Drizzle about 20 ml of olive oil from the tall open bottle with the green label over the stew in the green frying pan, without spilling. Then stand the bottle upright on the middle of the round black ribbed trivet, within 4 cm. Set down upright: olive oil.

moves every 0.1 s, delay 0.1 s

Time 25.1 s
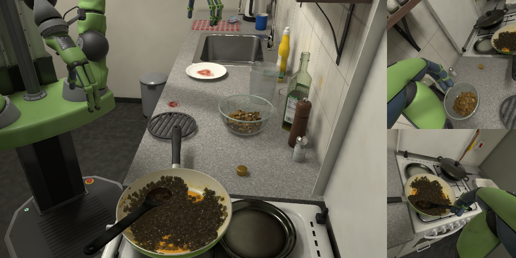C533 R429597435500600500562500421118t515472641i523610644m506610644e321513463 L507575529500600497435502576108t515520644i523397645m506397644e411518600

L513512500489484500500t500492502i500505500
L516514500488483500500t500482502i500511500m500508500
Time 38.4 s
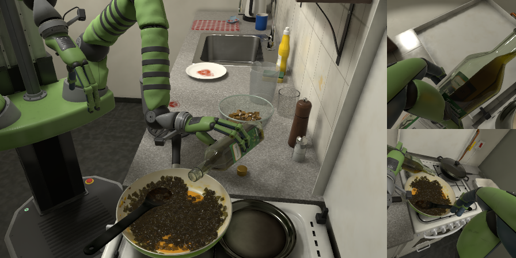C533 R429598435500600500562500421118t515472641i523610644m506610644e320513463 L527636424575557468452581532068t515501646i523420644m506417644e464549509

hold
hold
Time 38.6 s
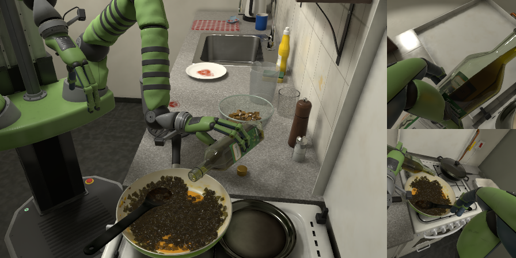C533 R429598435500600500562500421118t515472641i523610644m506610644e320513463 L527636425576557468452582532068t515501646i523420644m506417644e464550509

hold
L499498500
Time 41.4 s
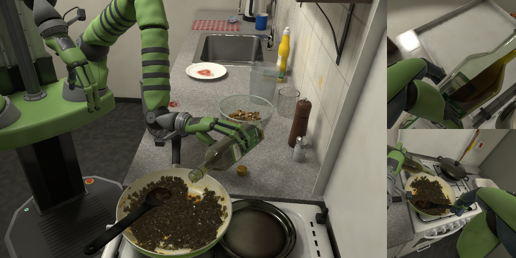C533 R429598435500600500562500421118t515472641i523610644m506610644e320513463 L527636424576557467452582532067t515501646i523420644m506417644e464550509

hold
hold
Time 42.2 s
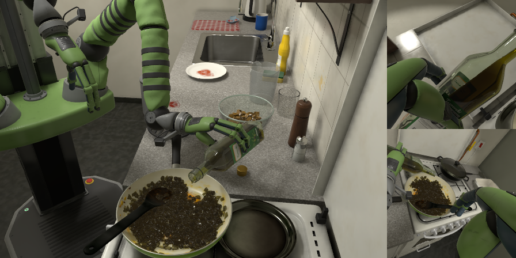C533 R429598435500600500562500421118t515472641i523610644m506610644e320513463 L527636424576557467452582532067t515501646i523420644m506417644e464550509

hold
hold
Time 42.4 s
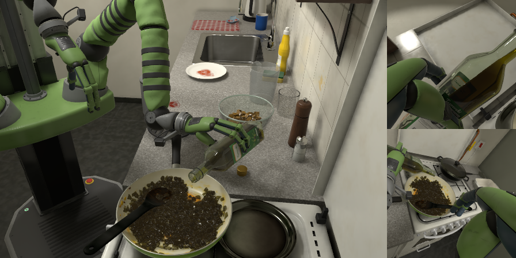C533 R429598435500600500562500421118t515472641i523610644m506610644e320513463 L527636424576557467452582532067t515501646i523420644m506417644e464550509

hold
hold
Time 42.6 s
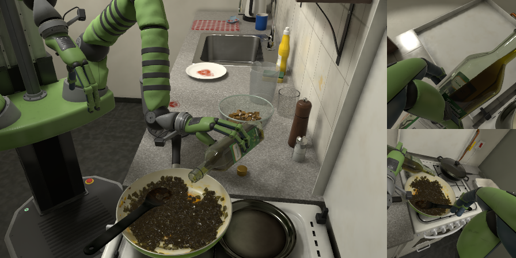C533 R429598435500600500562500421118t515472641i523610644m506610644e320513463 L527636424576557467452582532067t515501646i523420644m506417644e464550509

hold
hold
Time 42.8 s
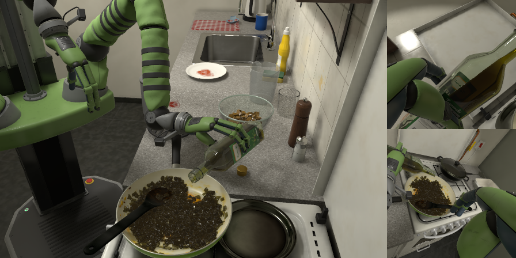C533 R429598435500600500562500421118t515472641i523610644m506610644e320513463 L527636424576557467452582532067t515501646i523420644m506417644e464550509

hold
hold
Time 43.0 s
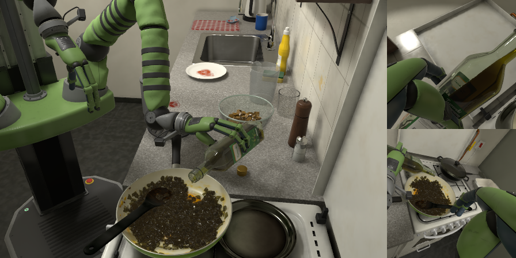C533 R429598435500600500562500421118t515472641i523610644m506610644e320513463 L527636424576557467452582532067t515501646i523420644m506417644e464550509

Lm500510498
hold
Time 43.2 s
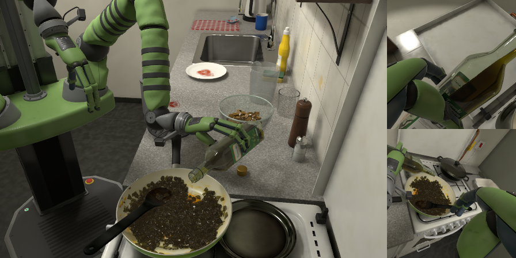C533 R429598435500600500562500421118t515472641i523610644m506610644e320513463 L527636424576557467452582532067t515501646i523420644m506417644e464550509

hold
hold
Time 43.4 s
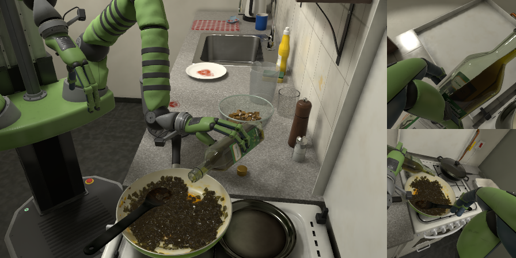C533 R429598435500600500562500421118t515472641i523610644m506610644e320513463 L527636424576557467452582532067t515501646i523420644m506417645e464550509

hold
hold
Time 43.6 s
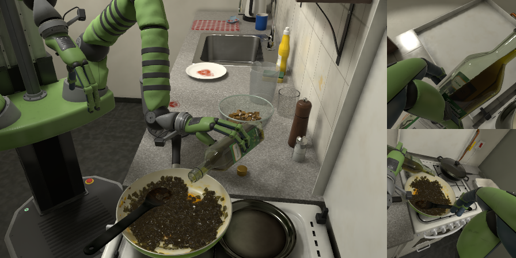C533 R429598435500600500562500421118t515472641i523610644m506610644e320513463 L527636424576557467452582532067t515501646i523420644m506417645e464550509

hold
hold
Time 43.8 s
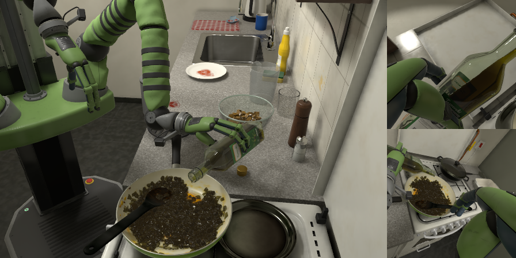C533 R429598435500600500562500421118t515472641i523610644m506610644e320513463 L527636424576557467452582532067t515501646i523420644m506417645e464550509

hold
hold
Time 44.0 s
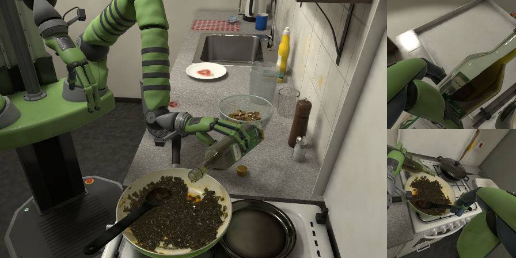C533 R429598435500600500562500421118t515472641i523610644m506610644e320513463 L527636424576557467452582532067t515501646i523420644m506417645e464550509

hold
hold
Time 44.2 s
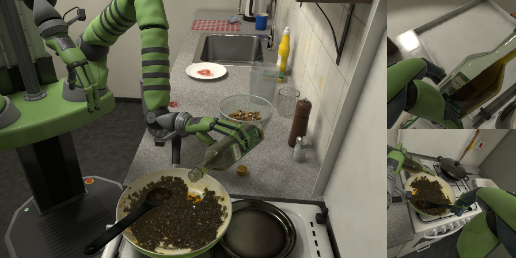C533 R429598435500600500562500421118t515472641i523610644m506610644e320513463 L527636424576557467452582532067t515501646i523420644m506417645e464550509

hold
hold
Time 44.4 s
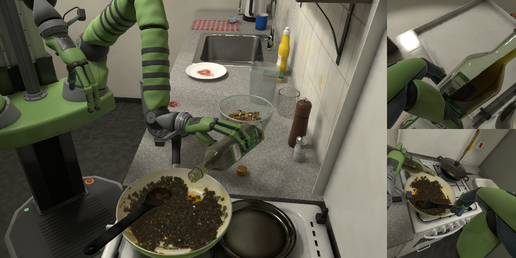C533 R429598435500600500562500421118t515472641i523610644m506610644e320513463 L527636424576557467452582532067t515501646i523420644m506417645e464550509

hold
hold
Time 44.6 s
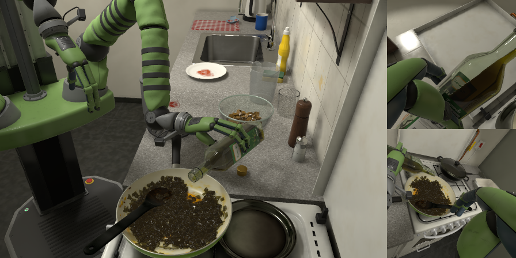C533 R429598435500600500562500421118t515472641i523610644m506610644e320513463 L527636424576557467452582532067t515501646i523420644m506417645e464550509

hold
hold
